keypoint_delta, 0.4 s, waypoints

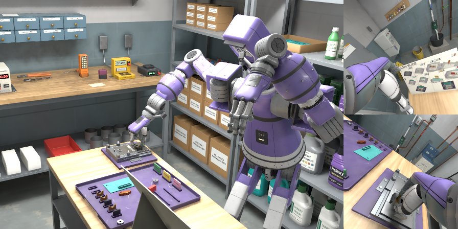R -132 778 1650, 0 100 0, -88 0 -48, 14, tips 16 26 124, 15 65 126, 7 45 63, -10 43 56. L 207 380 969, 0 100 0, 57 0 82, 96, tips 15 12 123, 21 -106 124, 4 -106 125, -13 -107 122. Base. Camera 834, 1 35 94, 100 -4 0

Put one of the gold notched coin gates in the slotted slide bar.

R498498499506499503493499496t500494500i500508500m500500502r500499502 L499500500 B500500500
